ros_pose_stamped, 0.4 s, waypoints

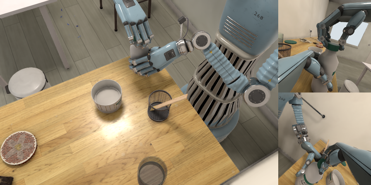R 491 -186 182, 0 0 -100, 17 98 0, 35, tips 17 64 127, 26 115 128, 6 116 128, -11 106 122, -28 109 106. L 489 -186 73, 7 -81 -58, -100 -9 0, 72, tips 16 -41 129, 25 -128 128, 6 -131 128, -11 -129 122, -27 -128 106. Camera 892 275 806, -34 -39 -86, -76 65 1
right_pose: {position: {x: 0.4912, y: -0.1864, z: 0.1822}, orientation: {x: 0.088, y: 0.996, z: -0.001, w: 0.002}}
right_gripper: {position: 0.0348}
right_thumb: {thumb_x: 0.0171, thumb_y: 0.0641, thumb_z: 0.1273}
right_index: {index_x: 0.0260, index_y: 0.1147, index_z: 0.1278}
right_middle: {middle_x: 0.0063, middle_y: 0.1161, middle_z: 0.1278}
right_ring: {ring_x: -0.0113, ring_y: 0.1059, ring_z: 0.1224}
right_little: {little_x: -0.0276, little_y: 0.1090, little_z: 0.1062}
left_pose: {position: {x: 0.4894, y: -0.1859, z: 0.0727}, orientation: {x: 0.656, y: -0.602, z: 0.337, w: 0.308}}
left_gripper: {position: 0.0724}
left_thumb: {thumb_x: 0.0163, thumb_y: -0.0410, thumb_z: 0.1285}
left_index: {index_x: 0.0247, index_y: -0.1284, index_z: 0.1277}
left_middle: {middle_x: 0.0064, middle_y: -0.1314, middle_z: 0.1275}
left_ring: {ring_x: -0.0113, ring_y: -0.1290, ring_z: 0.1222}
left_little: {little_x: -0.0275, little_y: -0.1281, little_z: 0.1062}

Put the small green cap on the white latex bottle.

right_pose: {position: {x: 0.4906, y: -0.1871, z: 0.1784}, orientation: {x: 0.088, y: 0.996, z: -0.001, w: 0.001}}
right_gripper: {position: 0.0203}
right_thumb: {thumb_x: 0.0186, thumb_y: 0.0853, thumb_z: 0.1232}
right_index: {index_x: 0.0233, index_y: 0.0963, index_z: 0.1245}
right_middle: {middle_x: 0.0062, middle_y: 0.1040, middle_z: 0.1254}
right_ring: {ring_x: -0.0113, ring_y: 0.1058, ring_z: 0.1224}
right_little: {little_x: -0.0275, little_y: 0.1088, little_z: 0.1062}
left_pose: {position: {x: 0.4897, y: -0.1859, z: 0.0723}, orientation: {x: 0.656, y: -0.601, z: 0.336, w: 0.309}}
left_gripper: {position: 0.0572}
left_thumb: {thumb_x: 0.0159, thumb_y: -0.0550, thumb_z: 0.1299}
left_index: {index_x: 0.0237, index_y: -0.1142, index_z: 0.1274}
left_middle: {middle_x: 0.0064, middle_y: -0.1241, middle_z: 0.1272}
left_ring: {ring_x: -0.0113, ring_y: -0.1258, ring_z: 0.1222}
left_little: {little_x: -0.0274, little_y: -0.1283, little_z: 0.1063}
